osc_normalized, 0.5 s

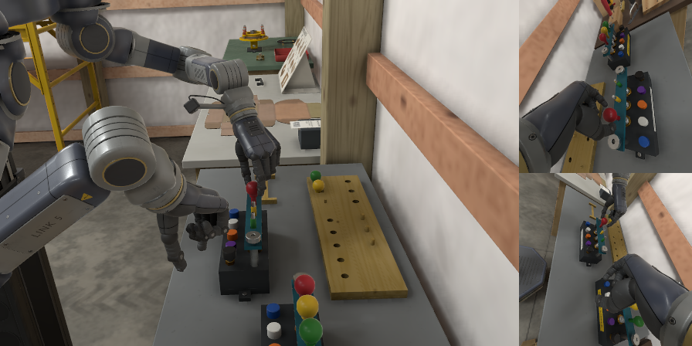R 364 -294 213, 0 0 -100, 47 88 0, 21, tips 15 22 124, 15 72 125, 6 43 74, -10 40 66, -21 39 60. L 447 20 157, 1 -1 -100, -50 86 -2, 23, tips 15 -20 124, 15 -72 126, 7 -43 71, -10 -40 62, -21 -39 56. Base. Camera 482 -848 598, -2 90 -43, 100 1 -4

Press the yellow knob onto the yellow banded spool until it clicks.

[0.000, -0.003, -0.001, 0.000, 0.000, 0.000, 0.56, 0.000, 0.000, 0.000, 0.000, 0.000, 0.000, 0.000, 0.000, 0.000, 0.000, 0.000, 0.000, 0.000, 0.000, 0.000, 0.173, 0.244, 0.144, 0.002, 0.002, 0.078, 0.48, -0.002, 0.009, -0.002, 0.000, -0.013, 0.000, -0.006, -0.005, 0.002, 0.002, 0.003, 0.025, -0.002, -0.002, 0.009, 0.000, 0.000, 0.000]
